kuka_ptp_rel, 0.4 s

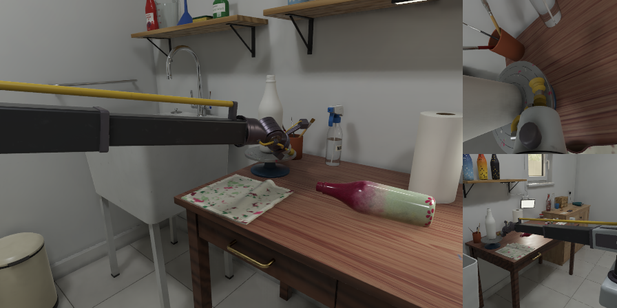R joints -77 81 312 312 34 -31 165, 277 1221 78, -10 83 -56, 92 -14 -37, 40. Torso joints 613. Camera 766 403 366, -65 70 -29, 74 68 -3

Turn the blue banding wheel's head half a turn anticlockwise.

PTP_REL {A1 -0.01, A2 0.17, A3 -0.1, A4 -0.1, A5 -0.15, A6 -0.13, A7 0.17}
